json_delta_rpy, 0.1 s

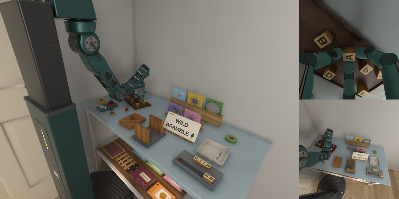R 510 68 31, 0 0 -100, -18 -98 0, 20, tips 0 -21 152, 18 11 153, -11 6 153. Camera -330 -689 538, 72 55 -42, 62 -79 2

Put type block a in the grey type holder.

{"arm": {"grip": 0.10, "thumb": {"thumb_x": 0.0, "thumb_y": 1.1, "thumb_z": 0.4}, "index": {"index_x": -1.6, "index_y": -1.8, "index_z": -0.5}, "middle": {"middle_x": -1.3, "middle_y": 1.6, "middle_z": -0.8}}}
